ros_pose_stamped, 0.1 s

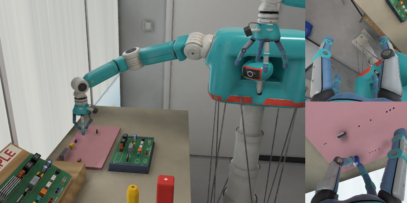R 115 -794 890, 0 0 -100, 42 -91 0, 13, tips 0 -13 123, 96 0 109, 0 14 124, -95 0 110. L 349 -56 1304, 0 0 -100, 0 -100 0, 126, tips 0 73 123, 73 0 123, 0 -73 123, -73 0 123. Base. Camera 1305 -225 1512, -92 -17 -35, -19 98 2
right_pose: {position: {x: 0.1152, y: -0.7936, z: 0.8901}, orientation: {x: 0.976, y: 0.217, z: 0.001, w: 0.000}}
right_gripper: {position: 0.0134}
right_thumb: {thumb_x: 0.0000, thumb_y: -0.0131, thumb_z: 0.1234}
right_index: {index_x: 0.0957, index_y: 0.0000, index_z: 0.1090}
right_middle: {middle_x: 0.0000, middle_y: 0.0137, middle_z: 0.1238}
right_ring: {ring_x: -0.0945, ring_y: 0.0000, ring_z: 0.1101}
left_pose: {position: {x: 0.3492, y: -0.0559, z: 1.3039}, orientation: {x: 1.000, y: 0.000, z: 0.000, w: 0.000}}
left_gripper: {position: 0.1261}
left_thumb: {thumb_x: 0.0000, thumb_y: 0.0727, thumb_z: 0.1231}
left_index: {index_x: 0.0728, index_y: 0.0000, index_z: 0.1231}
left_middle: {middle_x: 0.0000, middle_y: -0.0728, middle_z: 0.1231}
left_ring: {ring_x: -0.0728, ring_y: 0.0000, ring_z: 0.1231}
base: {forward: 0.0000, left: 0.0000, turn_left: 0.000}

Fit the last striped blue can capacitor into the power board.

right_pose: {position: {x: 0.1149, y: -0.7944, z: 0.8892}, orientation: {x: 0.976, y: 0.217, z: 0.001, w: 0.000}}
right_gripper: {position: 0.0000}
right_thumb: {thumb_x: 0.0000, thumb_y: -0.0111, thumb_z: 0.1214}
right_index: {index_x: 0.0937, index_y: 0.0000, index_z: 0.1100}
right_middle: {middle_x: 0.0000, middle_y: 0.0087, middle_z: 0.1208}
right_ring: {ring_x: -0.0945, ring_y: 0.0000, ring_z: 0.1091}
left_pose: {position: {x: 0.3491, y: -0.0561, z: 1.3039}, orientation: {x: 1.000, y: 0.000, z: 0.000, w: 0.000}}
base: {forward: 0.0001, left: 0.0000, turn_left: 0.000}
